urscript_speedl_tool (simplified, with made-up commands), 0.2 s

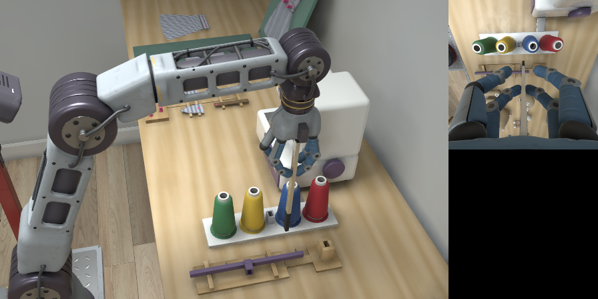R 129 712 757, -1 100 1, 98 0 21, 35, tips 18 -26 147, 18 25 146, -18 9 144, -18 -9 144. Camera 944, 0 66 75, 100 1 0

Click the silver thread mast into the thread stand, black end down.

speedl(in_tool([0.152, -0.050, 0.025, -0.01, -0.01, 0.00]), a=5)
rq_move(183)
set_thumb([0.000, 0.000, 0.000])
set_index([0.000, 0.000, 0.000])
set_middle([0.000, 0.000, 0.000])
set_ring([0.000, 0.000, 0.000])
